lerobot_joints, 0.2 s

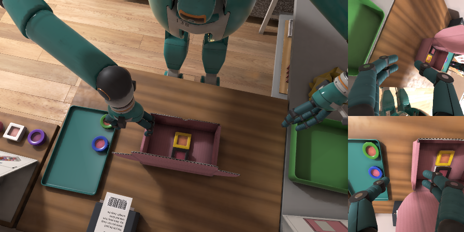R joints 108 58 -89 98 -84 75 151, 515 -143 128, 5 1 -100, -2 100 1, 70, tips 0 -44 145, 12 43 146, -12 43 147. L joints 32 60 11 118 -97 94 -32, 457 298 172, 31 -43 -85, 28 -81 52, 34, tips 0 26 146, 12 -25 146, -12 -24 147. Torso joints 444. Base. Camera 751 19 817, -39 -6 -92, -14 99 -1
{"right_j1.pos": 107.5, "right_j2.pos": 57.6, "right_j3.pos": -88.9, "right_j4.pos": 98.1, "right_j5.pos": -83.8, "right_j6.pos": 75.0, "right_j7.pos": 151.3, "right_grip.pos": 56, "right_thumb_x.pos": 0.0, "right_thumb_y.pos": -44.1, "right_thumb_z.pos": 145.3, "right_index_x.pos": 11.5, "right_index_y.pos": 43.3, "right_index_z.pos": 146.4, "right_middle_x.pos": -11.5, "right_middle_y.pos": 43.1, "right_middle_z.pos": 146.5, "left_j1.pos": 32.4, "left_j2.pos": 59.7, "left_j3.pos": 10.6, "left_j4.pos": 117.6, "left_j5.pos": -96.8, "left_j6.pos": 94.3, "left_j7.pos": -32.2, "left_grip.pos": 27, "left_thumb_x.pos": 0.0, "left_thumb_y.pos": 26.5, "left_thumb_z.pos": 145.8, "left_index_x.pos": 11.5, "left_index_y.pos": -24.7, "left_index_z.pos": 146.3, "left_middle_x.pos": -11.5, "left_middle_y.pos": -24.5, "left_middle_z.pos": 146.6, "t1.pos": 443.5, "forward.pos": 0.0, "left.pos": 0.0, "turn_left.pos": 0.0}

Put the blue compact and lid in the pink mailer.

{"right_j1.pos": 106.7, "right_j2.pos": 65.1, "right_j3.pos": -90.3, "right_j4.pos": 100.2, "right_j5.pos": -81.9, "right_j6.pos": 74.6, "right_j7.pos": 139.6, "right_grip.pos": 56, "right_thumb_x.pos": 0.0, "right_thumb_y.pos": -44.7, "right_thumb_z.pos": 145.3, "right_index_x.pos": 11.5, "right_index_y.pos": 43.7, "right_index_z.pos": 146.4, "right_middle_x.pos": -11.5, "right_middle_y.pos": 43.4, "right_middle_z.pos": 146.6, "left_j1.pos": 32.5, "left_j2.pos": 59.9, "left_j3.pos": 10.7, "left_j4.pos": 117.7, "left_j5.pos": -96.8, "left_j6.pos": 94.4, "left_j7.pos": -32.1, "left_grip.pos": 27, "left_thumb_x.pos": 0.0, "left_thumb_y.pos": 26.5, "left_thumb_z.pos": 145.8, "left_index_x.pos": 11.5, "left_index_y.pos": -24.0, "left_index_z.pos": 146.4, "left_middle_x.pos": -11.5, "left_middle_y.pos": -24.6, "left_middle_z.pos": 146.3, "t1.pos": 442.9, "forward.pos": 0.0, "left.pos": 0.0, "turn_left.pos": 0.0}
